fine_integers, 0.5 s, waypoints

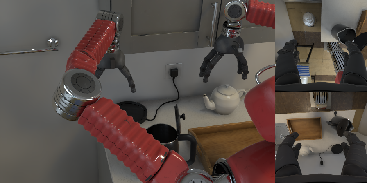R 469 -29 448, -1 2 -100, 2 100 2, 123, tips 18 -70 147, 18 69 147, -18 69 147, -18 -69 147. L 520 349 404, 0 0 -100, 0 -100 0, 126, tips 18 74 147, 18 -74 147, -18 -74 147, -18 74 147. Camera -551 519 1094, 82 -20 -54, -22 -97 2
46930,-2890,44750,-334,-31284,-278,12308,1842,-6970,14688,1842,6938,14706,-1842,6938,14706,-1842,-6938,14706,52047,34909,40421,31411,11,-35,12610,1842,7400,14658,1842,-7406,14655,-1842,-7406,14654,-1842,7407,14654

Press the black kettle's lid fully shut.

45154,-551,42232,-4788,-28430,-3391,8978,1842,-5506,14697,1842,4898,14706,-1842,4899,14706,-1842,-4899,14706,52062,34899,40413,31412,11,-21,12610,1842,7400,14658,1842,-7406,14655,-1842,-7406,14655,-1842,7407,14654
